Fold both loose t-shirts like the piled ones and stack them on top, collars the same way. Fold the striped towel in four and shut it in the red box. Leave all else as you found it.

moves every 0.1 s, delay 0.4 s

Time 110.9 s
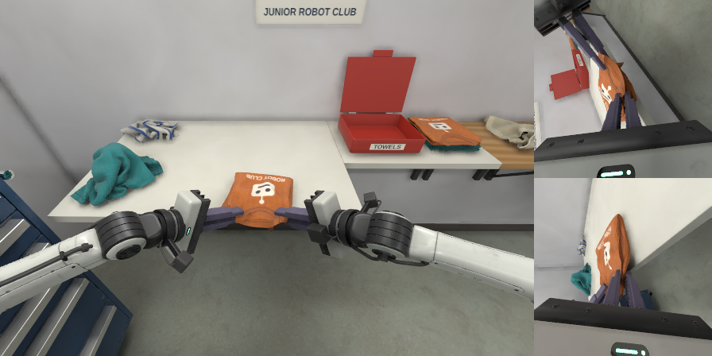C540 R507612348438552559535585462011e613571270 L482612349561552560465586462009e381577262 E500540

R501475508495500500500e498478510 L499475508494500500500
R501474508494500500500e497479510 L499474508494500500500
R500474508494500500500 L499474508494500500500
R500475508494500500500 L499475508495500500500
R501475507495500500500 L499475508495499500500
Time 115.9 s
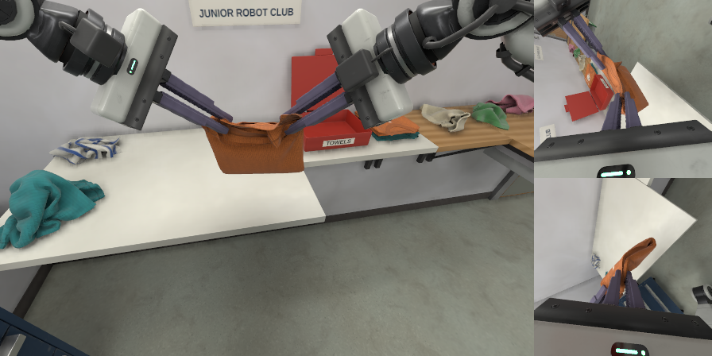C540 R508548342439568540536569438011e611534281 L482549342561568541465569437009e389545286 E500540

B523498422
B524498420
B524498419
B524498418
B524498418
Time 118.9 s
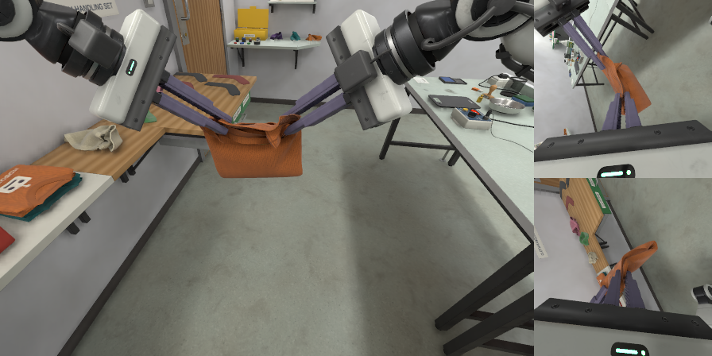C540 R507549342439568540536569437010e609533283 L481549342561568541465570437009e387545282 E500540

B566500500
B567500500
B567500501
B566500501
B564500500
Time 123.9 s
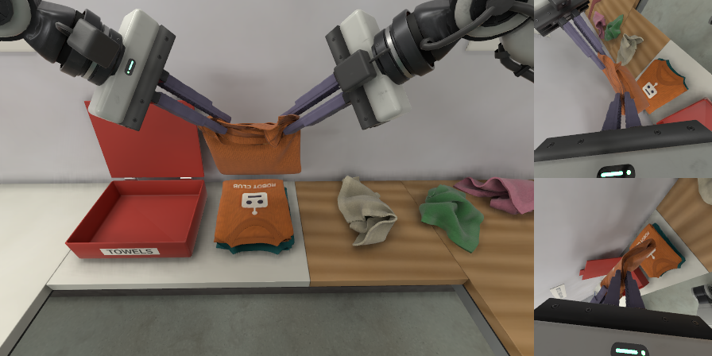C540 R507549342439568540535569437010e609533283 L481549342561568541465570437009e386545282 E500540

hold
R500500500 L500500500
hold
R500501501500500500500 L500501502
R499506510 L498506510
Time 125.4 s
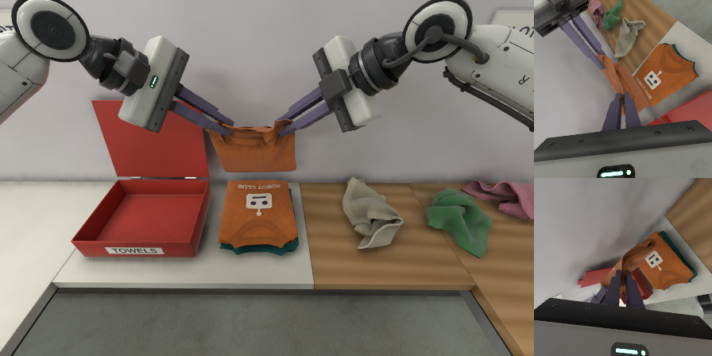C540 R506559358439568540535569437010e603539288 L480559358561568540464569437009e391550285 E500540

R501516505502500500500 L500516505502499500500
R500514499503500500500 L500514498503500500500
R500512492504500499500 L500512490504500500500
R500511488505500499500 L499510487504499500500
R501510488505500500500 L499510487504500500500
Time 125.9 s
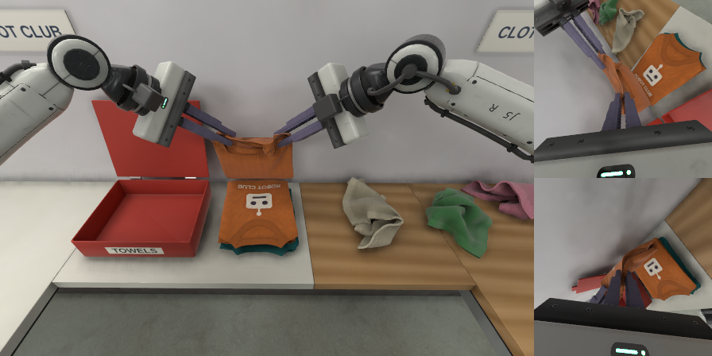C540 R506568361439567542535571439010e604544287 L480568361561567542464571439009e391555284 E500540

R501511489504500500500 L500511488504500500500
R500511490504500500500 L500512488504500500500
R500512489504500500500 L499512488504500500500
R501512489504500499500 L500512488504500500500
R500513489503500499500 L500512488504500500500
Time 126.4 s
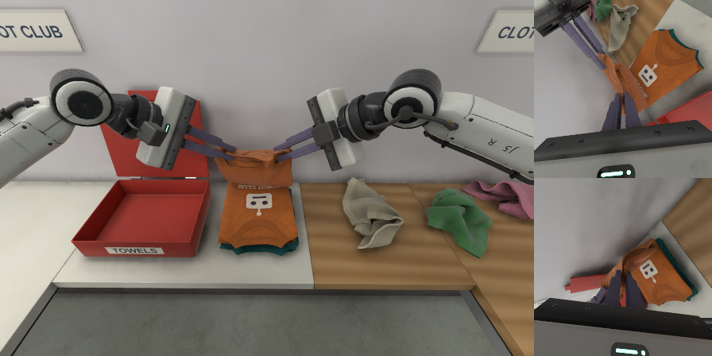C540 R506575357439563548535576445010e609548283 L479575356561563547464575445009e385560277 E500540

R500513489503500500500 L500513489503500500500
R500512489503500500500 L500513489503500499500
R501512489504500500500 L500512488503500500500
R500513489504499500500 L500512488503500500500
R500513489503499500500 L500513489503500500500
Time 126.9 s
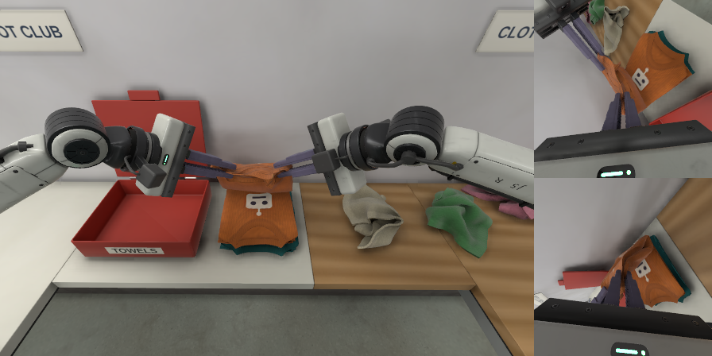C540 R506582351439560552535579450010e612552279 L479582349561560552464579451009e380563271 E500540

R500514490503500499500 L499514489503500500500
R500514490503500499500e504506494 L499514489503500500500
R501515490503500500500 L500515490503500500500
R501515490503500500500 L500515490503500500500
R500515490503500500500 L500515489503500500500
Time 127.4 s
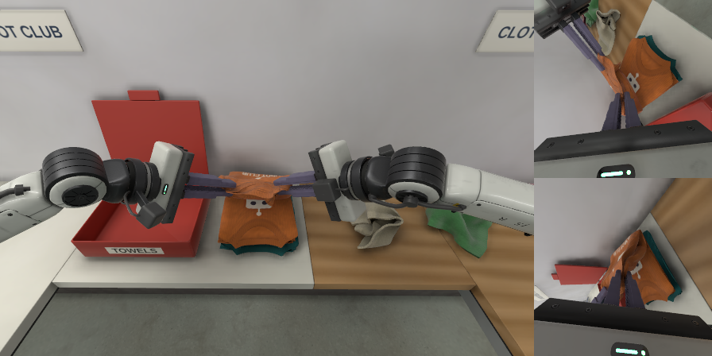C540 R506588345439556555535582455010e615556276 L480588344561557555464582455009e377566265 E500540

R500513491503500500500 L500513490503500500500
R500508495 L500508494
R501503499
hold
hold
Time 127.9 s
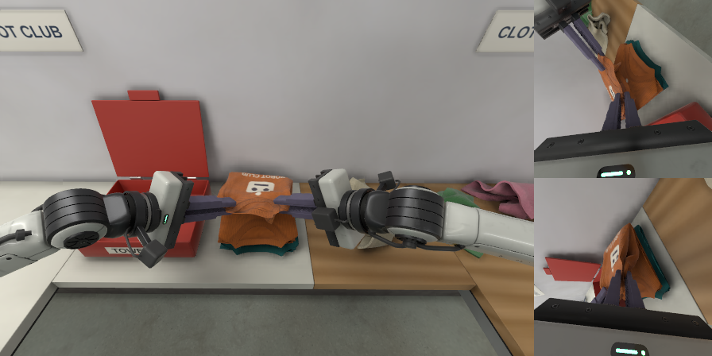C540 R506597339439553559535585460010e617563271 L480597337561553558464585461009e375570258 E500540

R500500500
hold
R500500499
L499499500
hold
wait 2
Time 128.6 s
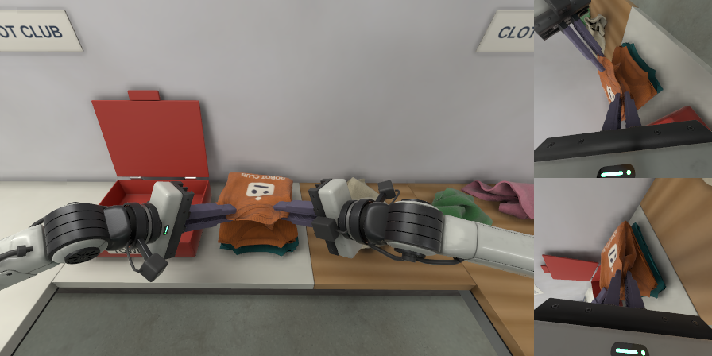C540 R506598338439552559535585461010e617563270 L479598336561553559464585461009e375570257 E500540

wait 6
R501504497501500500500 L499505496501499500500
R501508495502500500500 L499509492502499500500
R500510494 L499509491502500500500
R500510494502500500500 L499509491502500500500
R501510494 L500510491
R501509494502500499500 L500509491501500500500
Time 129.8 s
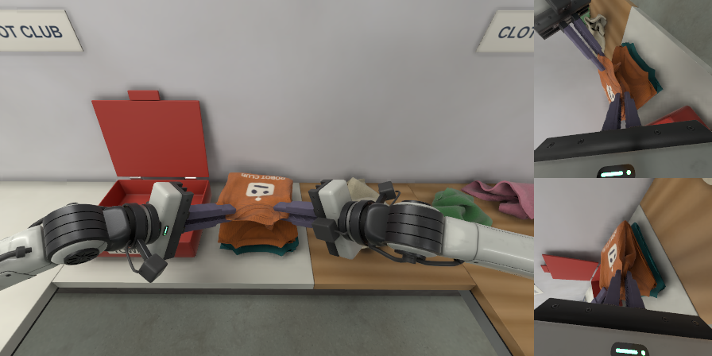C540 R506599337439552559535585461010e617564270 L479599336561553559464585461009e374570256 E500540

L499506495
R500503499 L499502498
L499501500500500500500
hold
hold
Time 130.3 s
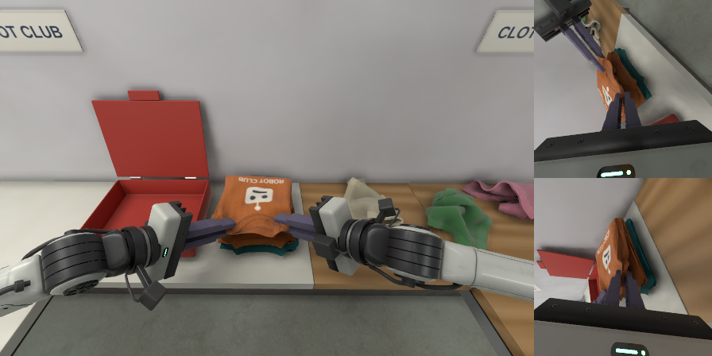C540 R506604334439550561535587464010e617568266 L479604331561550561464586464009e373573251 E500540

hold
R501501500499500500523 L499499500500500500525
R501500500 L499498500
R501499501 L500498501
R500498501 L499501500
L499503500
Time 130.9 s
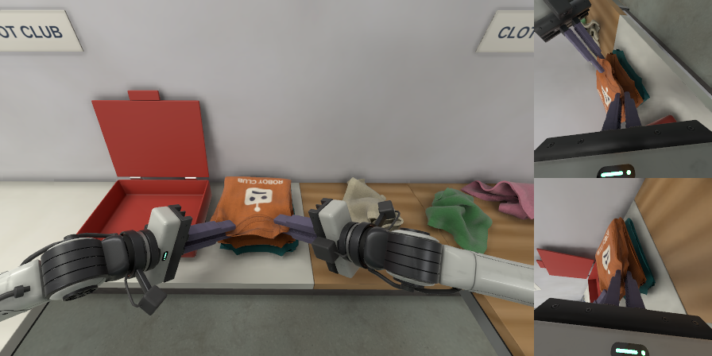C540 R506604334439550561535587465010e618569266 L479605330561550561465587465009e373573251 E500540

R501502500 L499501499
R503501496 L497500495
R505502491 L495500491
R507502488 L494501489
R507503488 L494502489
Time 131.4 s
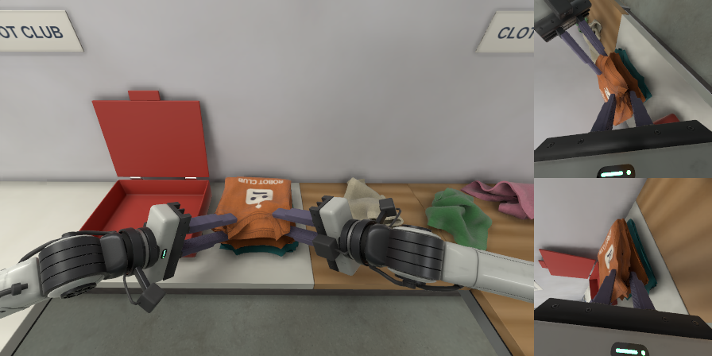C540 R506603335438549561535587465032e618568266 L479603331562550561465587465033e373572251 E500540

R508503488 L493502489
R508503488 L492502489
R508503486 L492502487
R508502482 L494499485
R508502480 L493499485
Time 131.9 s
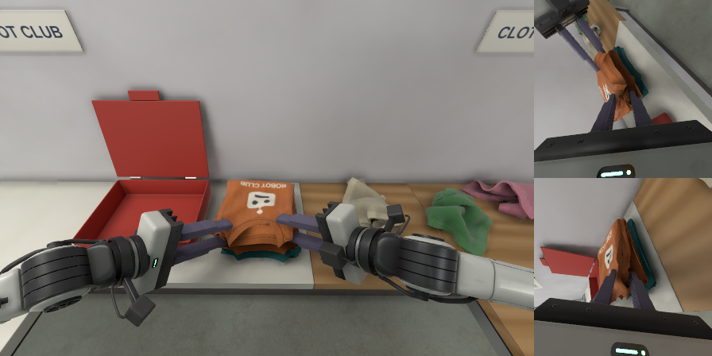C540 R508603330438549561535587465032e620568263 L477603326562549561465587465033e370570247 E500540

R508502480 L493499485
R508502480 L493499485
R508501481 L493499486
R507497487496500500500e506494490 L495499492
R504497494
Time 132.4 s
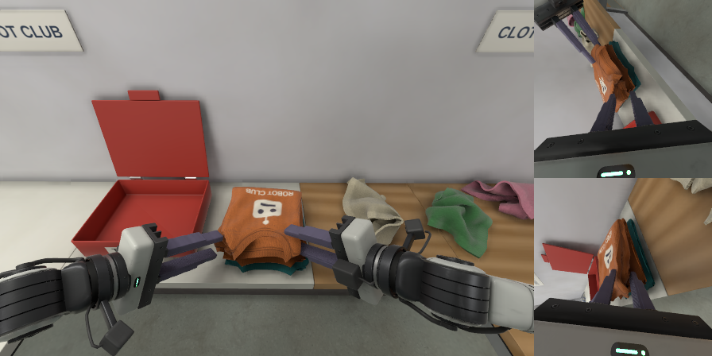C540 R512603322439549562535587465032e625566256 L473604319561550561465587465034e366564240 E500540

L500500500
R499499500
hold
hold
hold
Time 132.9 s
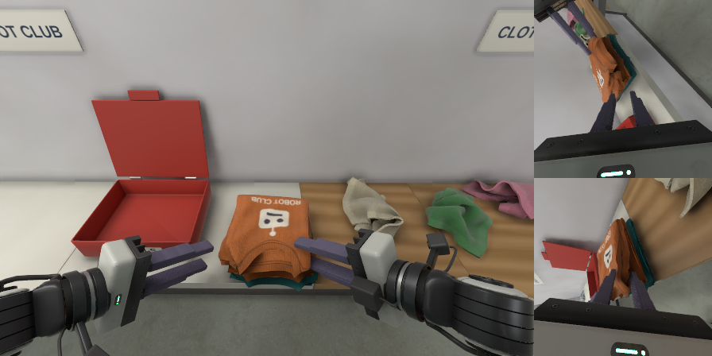C540 R516602314439552560535586462033e628564250 L470603313561550561465587465034e364558235 E500540

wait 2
R500501500 L500494503
R500502500 L500488506499501500500
R500503501 L500486507
L499487507
R498502505 L498485506498499500500
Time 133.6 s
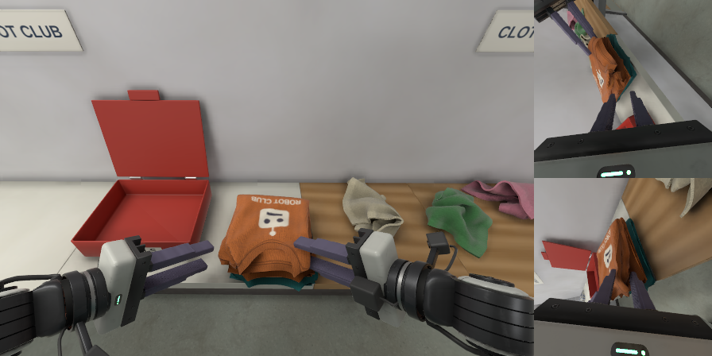C540 R516602314439551560535586462033e628564250 L470602314561550561465587465034e364558236 E500540

R497502508 L497483506495499500500
R497502510 L496483506493500500500
R497501510 L496484506493500500500
R496501510 L496484506493500500500
R496501510 L496484507493500500500
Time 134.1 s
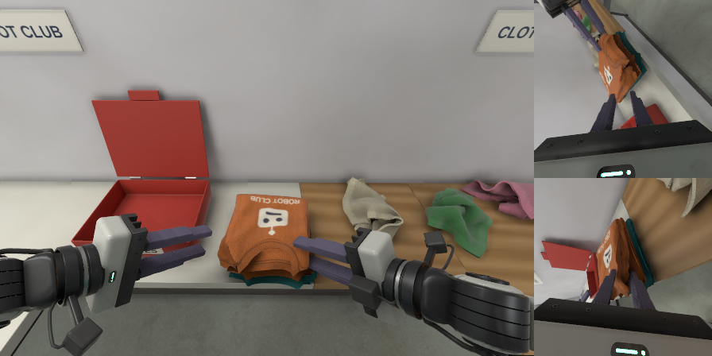C540 R515602316439551560535586462033e628564250 L469595317561552559465585462034e363555238 E500540

R497501509 L496484507493500500500
R497501509 L496484507493500500500
R497501510 L496483507493500499500
R497501509 L497485506494500499500
R498501506 L498490504497500500500
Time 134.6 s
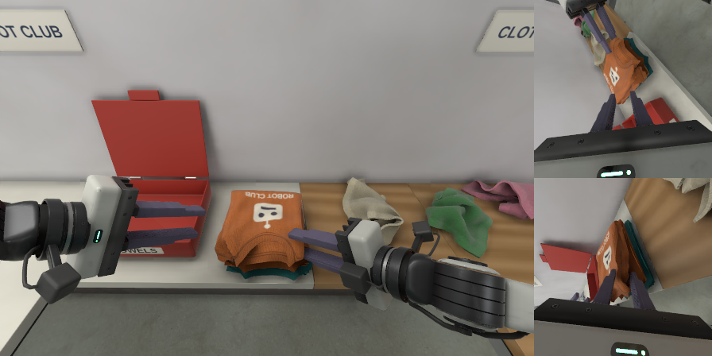C540 R513603321439552560535586462033e625566255 L467585321561561551464579450034e364553244 E500540

hold
hold
L500501500500500500500
hold
R500501501
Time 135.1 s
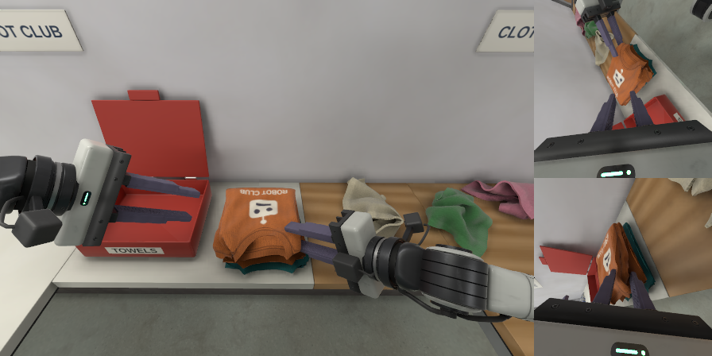C540 R512603324439552560535586462033e624567257 L465578323562564546464574443034e365553248 E500540

R498501504
R495501509
R494501510
R495501510
R495501510
R494501510
R495501510
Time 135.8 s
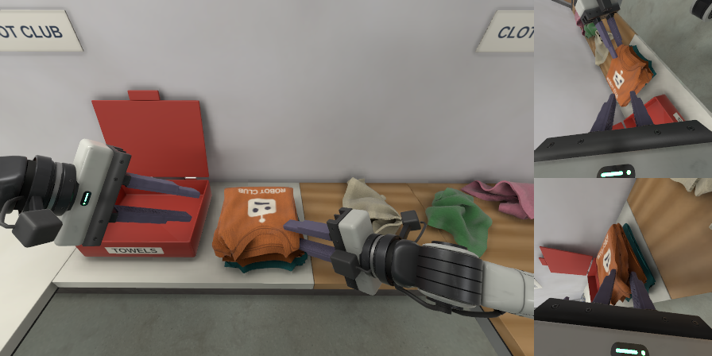C540 R511603326439551560535586462033e623567259 L465578323562564546464574443034e365553248 E500540

R495500510
R497499507
R498497502
R499496500
R500496500
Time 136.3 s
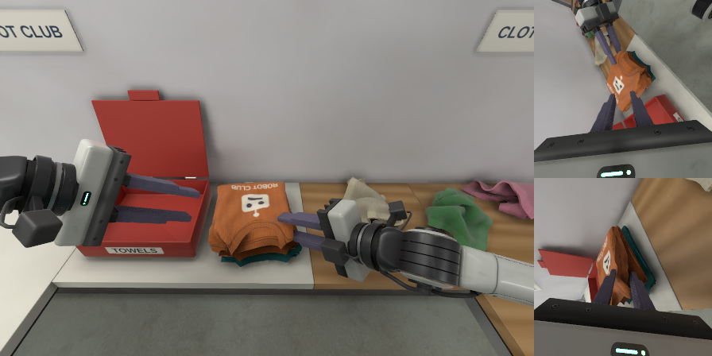C540 R508603331439552560535586462033e620569263 L465578323562564546464574443034e365553248 E500540

R500497500
hold
hold
hold
hold
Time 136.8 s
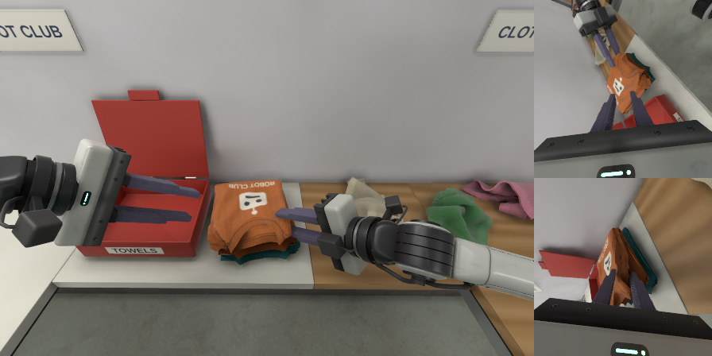C540 R508601333439552560535586462033e619568265 L465578323562564546464574443034e365553248 E500540

hold
R506500498
R513499496
R516499495
R515500496
R515500496 L500500500
R515499495
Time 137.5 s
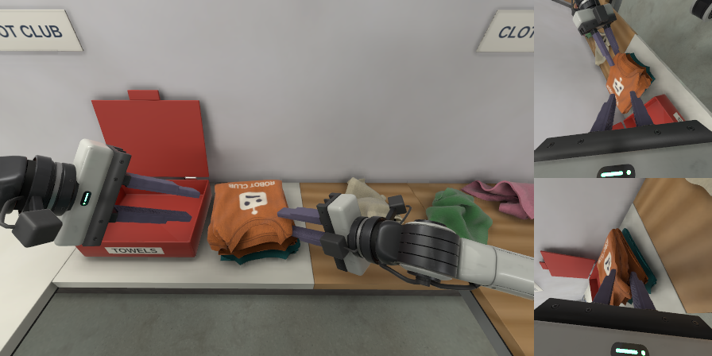C540 R509601332439552560535586462033e620568264 L465578323562564546464574443034e366553248 E500540

R516498495
R516498496
R517497496
R516495496499500500500
R513485496496500499500
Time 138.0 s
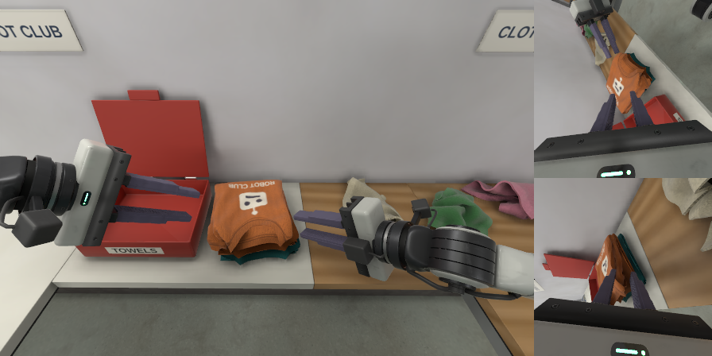C540 R518600330439551560535586462033e626563256 L465578323562564546464574443034e365553248 E500540

R510474496492500499500
R508469496490500500500
R506469496490499500500e502479503
R507470496489499500500e501483504 Le500497500
R506472496490500500500
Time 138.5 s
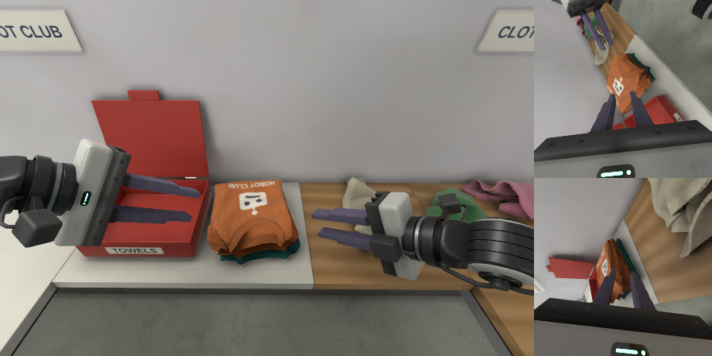C540 R526595327439554558535584458033e631555249 L465578323562564546464574443034e365553248 E500540

R503483497494500500500
R501494499
hold
hold
R502497500498501498526 L497496500495494500526
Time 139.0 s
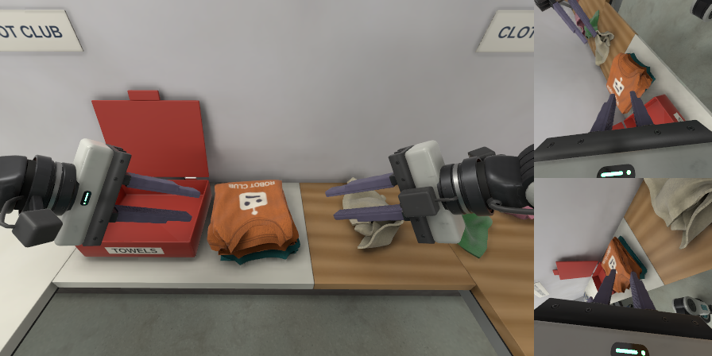C540 R530579325439564547536575444033e632546250 L465578323562564546464574443034e365552248 E500540

R504492499496502496500 L495492500490488499500
R505490499495502495500 L495489500489486499500
R505490499495502494500 L494490500489485499500
R506490499495502494500 L494490500489485499500
R505490499495502495500 L494490500488486499500
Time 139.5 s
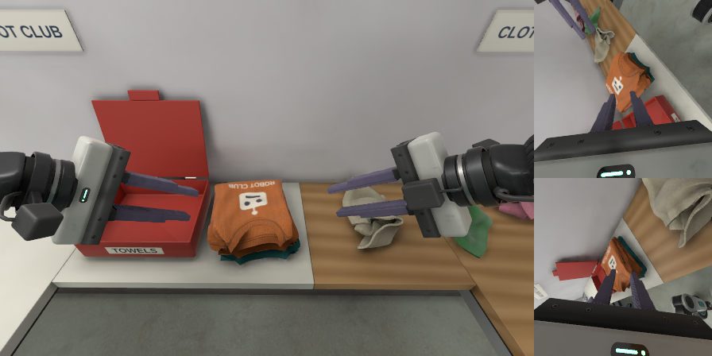C540 R531577325441567545537572441033e631545251 L464577323559567546468571437035e366552249 E500540

R505490499495503495500 L495490500488486499500
R505490499495503495500 L495490501489485499500
R505490499495502495500 L494491500489485499500
R506490499495502494500 L494491500489486499500
R505490499495502494500 L494490500489486499500
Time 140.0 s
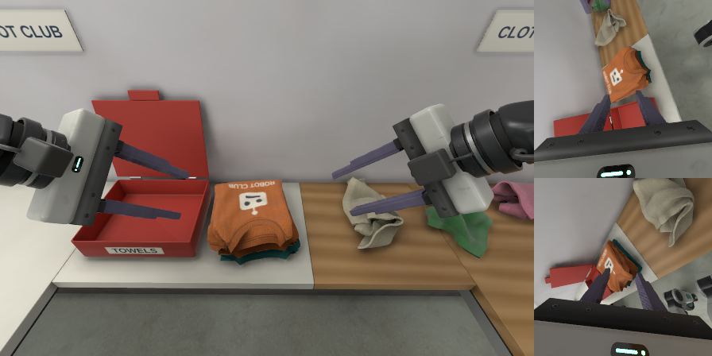C540 R534571324450576541541562433059e629542258 L461571323547576545490556417060e369551257 E500540

R505491498495502495500 L494490500489486499500
R506491499495502495500 L494490500489486499500
R506490499496502494500 L495490500488485499500
R505490499496502494500 L494490500488485499500
R505490499495503495500 L494490500489486499500
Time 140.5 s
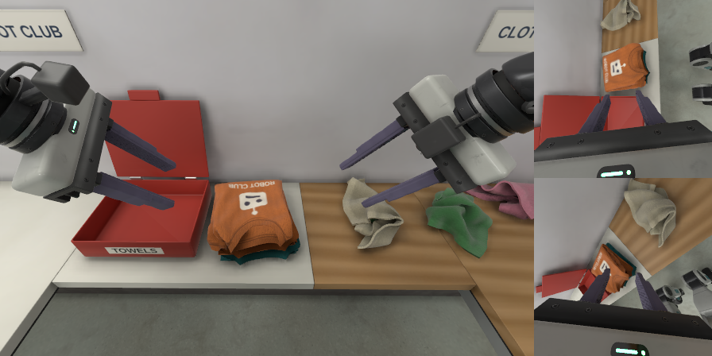C540 R537566324460585535544551426059e625537265 L458566323537584540516537408060e374548267 E500540

R505490499495503495500 L494490500489486500500
R505491499495501494500 L495491500489486500500
R505492498497494494500e494495507 L495492500492485500500e502479502
R505493497498486494500e495493504 L496494498494484501500e498476498
R506494496498483494500 L496494497494483501500e501479499
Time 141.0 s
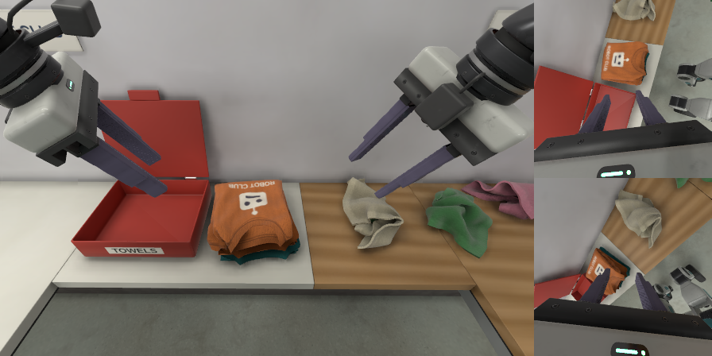C540 R540560323470591528545539420059e620532272 L454560323529591530542516411060e379543275 E500540

R506495498498483494500 L496495497494483502500e503479500
R505495498499484494500 L496495497494483502500e503481500
R505494497499484494500e494491504 L496494497494484501500e504481500
R506494497498483494500e495487501 L495494497494484501500e504481499
R506495497498483494500e495485500 L495494497494483502500e505481499
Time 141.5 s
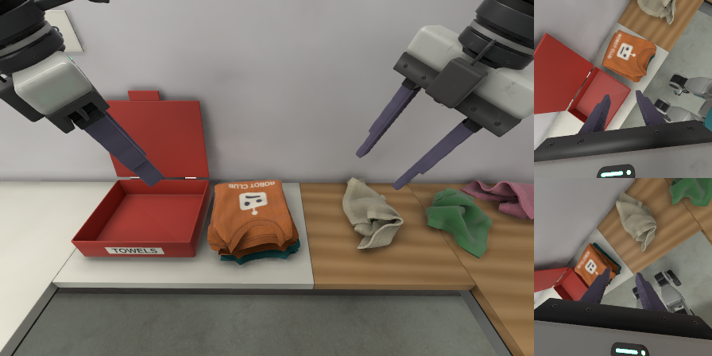C540 R543556322477596518564529429059e616528276 L452556322520595523568504426060e382533277 E500540

R506495497499484494500e495485500 L496495498494483502500e505481499
R505494498499484494500e494484500 L496494497494484501500e505481498
R505494497498483494500e494484500 L496494497494484501500e506482498
R506494497498483494500e494485500 L496495498494484502500e506482498
R506495497499484494500e494485499 L496495498494484502500e506482497
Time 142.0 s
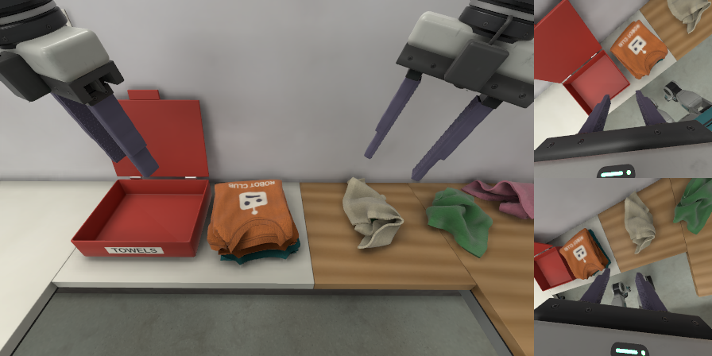C540 R546553320484598509586518452059e613522277 L450553320510598516588500452060e384522277 E500540

R506495497499484494500e493485499 L496494497494483502500e506483497
R505494497498483494500e493485499 L496494497494483501500e507484497
R505495498499484494500e493486499 L496495497495485501500e506485496
R503497499499491496500e496492499 L497497498497491501500e504491497
hold
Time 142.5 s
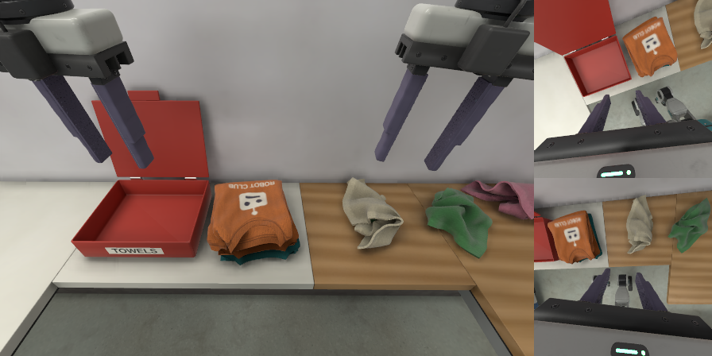C540 R549550318494600502598507482059e610514277 L447550319503600507598498482060e387512276 E500540

R500500500500500500500
L500500500500500500500
R500500500 L500500500 B499500501
B494500508
B484500520
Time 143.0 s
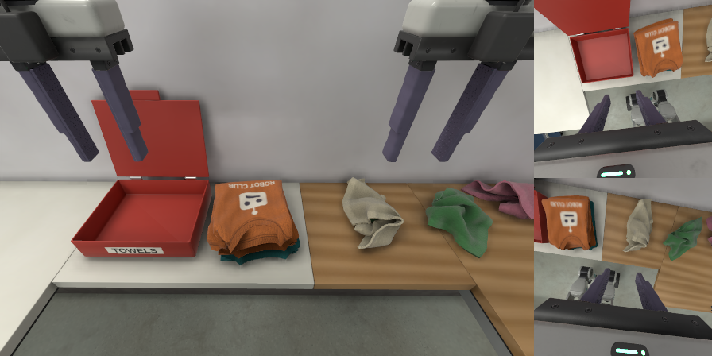C540 R551548318500600499600500500059e607508276 L446548318500600501600500500060e389506274 E500540

R499499499 B473499535
L498499498 B463498548
R499499499 B456498559
B450497566
R499500500 L499500499 B447497569
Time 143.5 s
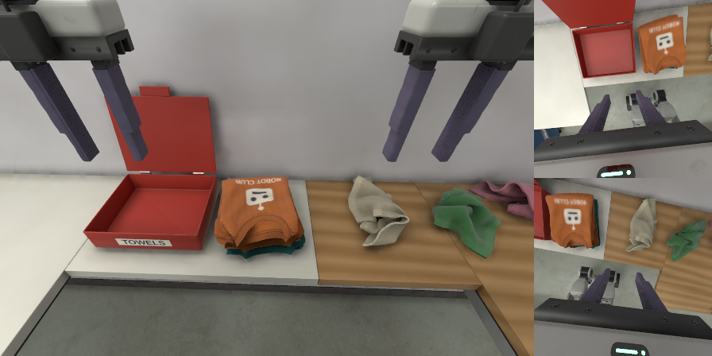C540 R551548318500600499600500500059e607508276 L446548318500600500600500500060e389505274 E500540

B447497570
B449496568
L501500500 B453497563
B460498554
B468498542
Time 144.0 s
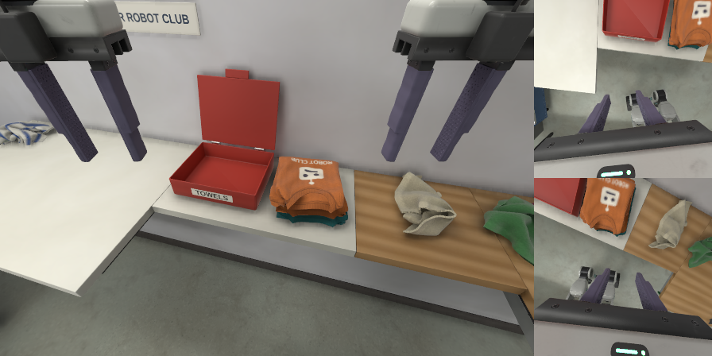C540 R550548318500600499600500500059e609508277 L445548318501600501600499500060e391506280 E500540

R501501501 L501501502 B478499529
B489500515
R501501501 L501501502 B498500506
R501501501 L501501502 B502500508
B503500517
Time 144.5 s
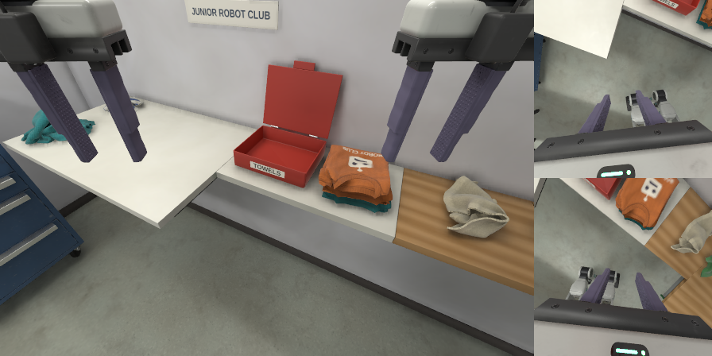C540 R551548318501600500600499500059e607508277 L446548318501600501600499500060e389506274 E500540

B502500527
R498499500 B502500536
L499500500 B503500544
L499500500 B504501552
L499500500 B504501558
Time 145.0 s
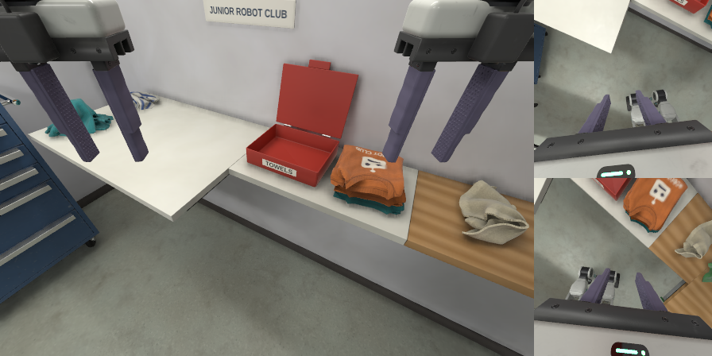C540 R551548318500600500600500500059e607508276 L446548318500600501600500500060e389506274 E500540

B505500564
R500500500 B506500569
L500500500 B506500573
R499500501500499500500 B506501576
B506501578
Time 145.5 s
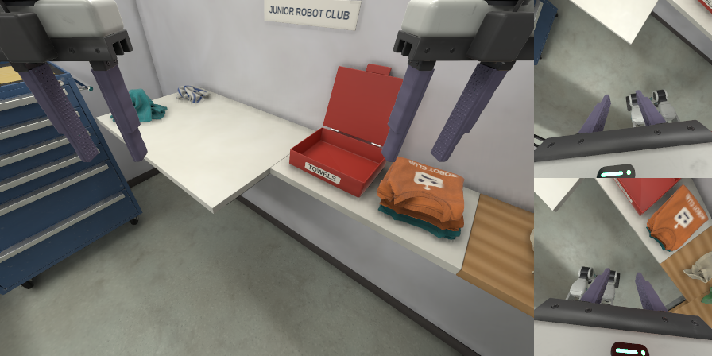C540 R551548318500600499600500500059e608508274 L446548318501600501600499500060e391506277 E500540

B506500579
B506500579
B506501579
B506501577
B506500573
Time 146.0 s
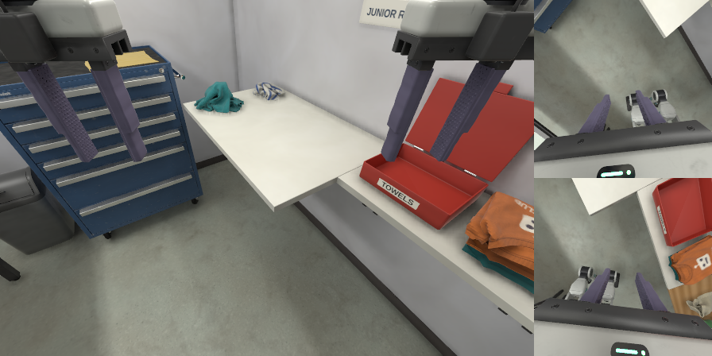C540 R550548318500600499600500501059e607508277 L445548318501600501600499500060e389506274 E500540

B506500569
B505500565
B505500559
R500500499 B504500552
B504500544
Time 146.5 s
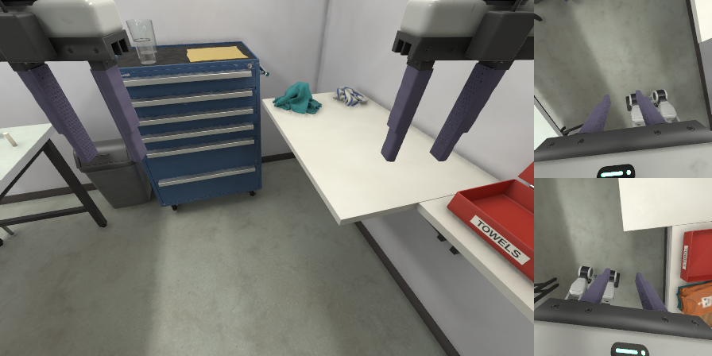C540 R550548318500600499600500500059e608508274 L445548318501600501600499500060e391506277 E500540

B503500537
R501500500 L501500500 B502500529
B501500520
B501500510
R501500500500501500500 L501500500 B502500503
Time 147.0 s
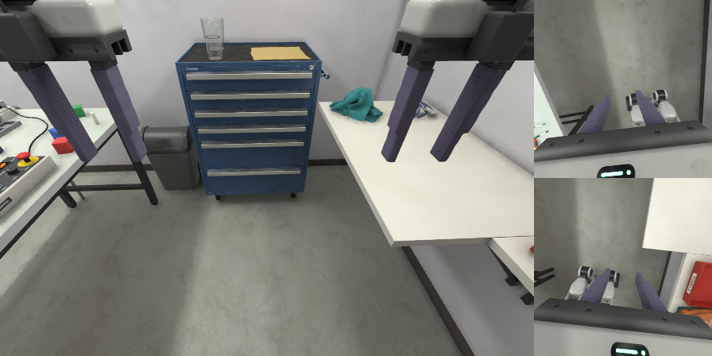C540 R550548318500600499600500500059e607508277 L446548318501600501600499500060e389506274 E500540

B506500500
B512500499
B518500500
B525500500
L500500501 B531500500
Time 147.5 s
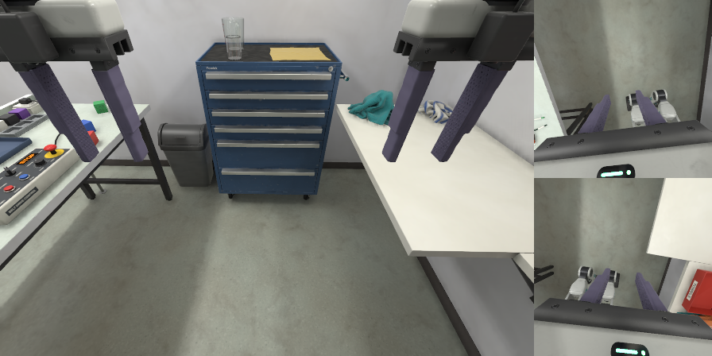C540 R551548318500600499600500500059e607508277 L446548318501600501600499500060e389506275 E500540

B537500500
B542500500
B547500500
B552500500
B557500500
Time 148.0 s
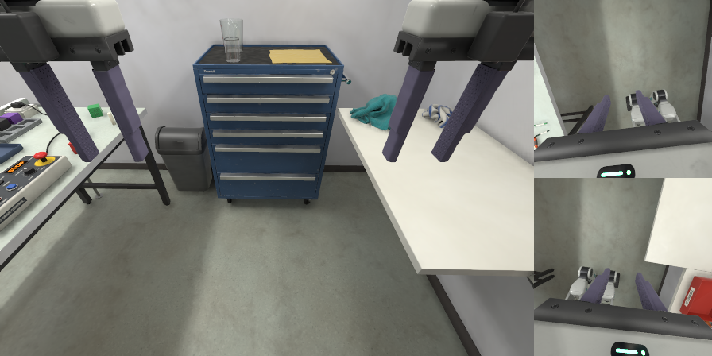C540 R551548318500600500600500500059e607508275 L446548318500600501600500500060e389506272 E500540

B560500500
B563500500
B566500500
B568500500
B570500499
